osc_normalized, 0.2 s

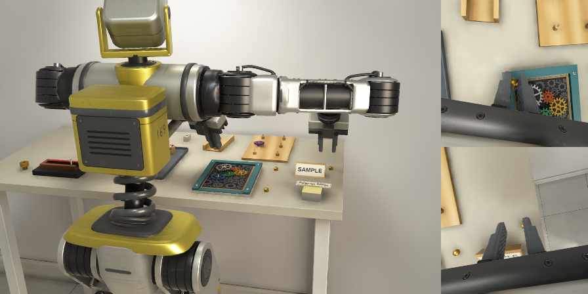R 473 -395 870, 39 1 -92, 3 -100 0, 27. L 432 -53 875, 40 -12 -91, -29 -96 0, 12. Base. Camera -914 -451 1387, 90 26 -35, 26 -96 -3

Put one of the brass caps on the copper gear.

[0.001, -0.070, -0.099, 0.003, 0.000, -0.032, 0.50, -0.178, -0.227, -0.020, 0.001, -0.002, -0.017, 1.00, 0.000, 0.000, 0.000]
